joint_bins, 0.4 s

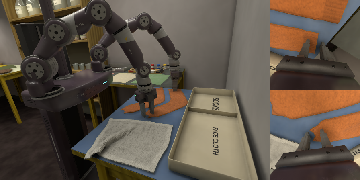R joints -35 41 18 95 2 23 72, 399 52 813, 3 4 -100, 62 78 5, 37. L joints 30 45 20 81 5 35 -15, 455 408 813, 2 -4 -100, -33 94 -5, 37. Torso joints 668. Base. Camera 657 -560 1188, -43 83 -35, 90 43 -9

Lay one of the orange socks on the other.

128 125 128 130 128 127 129 81 128 126 127 129 129 131 127 81 128 128 128 128
